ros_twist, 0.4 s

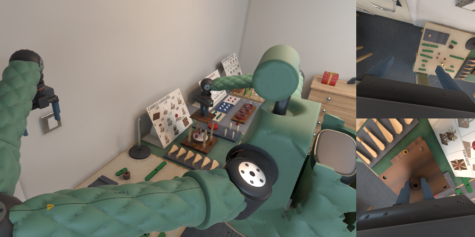R 568 -609 237, 1 0 -100, 93 -37 1, 27. L 742 362 575, 0 0 -100, 0 -100 0, 110. Base. Camera -8 764 1051, 42 -75 -50, -85 -52 6

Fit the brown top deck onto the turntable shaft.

right_twist: {linear: {x: -0.001, y: 0.000, z: -0.025}, angular: {x: 0.00, y: 0.00, z: 0.00}}
right_gripper: {position: 0.017}
left_twist: {linear: {x: 0.000, y: 0.000, z: 0.000}, angular: {x: 0.00, y: 0.00, z: 0.00}}
left_gripper: {position: 0.110}
cmd_vel: {linear: {x: 0.000, y: 0.000}, angular: {z: 0.000}}
